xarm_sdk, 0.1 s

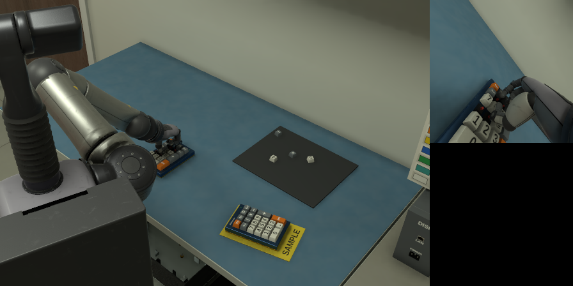R 408 -387 829, 5 -13 -99, 35 -93 14, 6, tips 14 27 88, 15 54 92, 6 37 62, -8 34 55. Base. Camera -682 65 1787, 68 -38 -62, -48 -88 1
arm.set_servo_cartesian([408.0, -386.8, 828.9, 171.9, 0.0, 20.7])
arm.set_gripper_position(61)
arm.move_thumb(14.3, 27.2, 88.0)
arm.move_index(14.6, 54.4, 91.9)
arm.move_middle(5.7, 36.7, 62.1)
arm.move_ring(-8.4, 33.5, 55.4)
base.move(0.0, 0.0, 0.0)

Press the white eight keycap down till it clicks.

arm.set_servo_cartesian([407.2, -396.4, 839.5, 172.0, 0.3, 20.4])
arm.set_gripper_position(126)
arm.move_thumb(15.1, 21.5, 94.4)
arm.move_index(14.6, 54.3, 91.8)
arm.move_middle(5.7, 36.8, 62.2)
arm.move_ring(-8.4, 33.5, 55.5)
base.move(0.1, -0.1, 0.0)
